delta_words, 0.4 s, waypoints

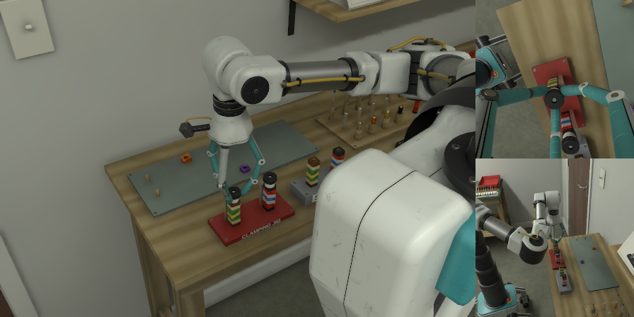R -18 655 719, 0 100 -1, 28 1 96, 24, tips 0 -17 199, 14 9 199, -18 12 200. Camera 748, -1 62 79, 100 1 0

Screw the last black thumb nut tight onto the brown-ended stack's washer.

R right 2 near 2 ccw 32 open 4t500497500i501500500m497501500
